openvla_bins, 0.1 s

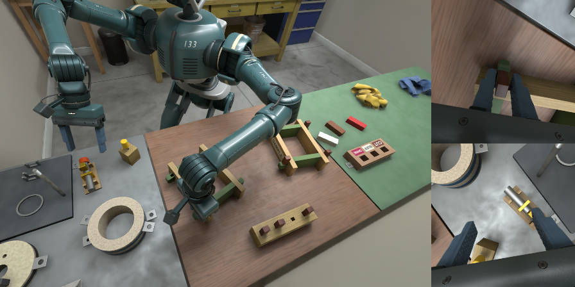R -362 10 572, -7 89 45, -100 -5 -4, 76. L -52 187 573, -8 62 78, -63 -64 44, 21. Base. Camera 634, 8 -62 -78

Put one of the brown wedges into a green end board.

128 128 128 128 128 128 176 128 127 127 128 128 128 142 128 128 128
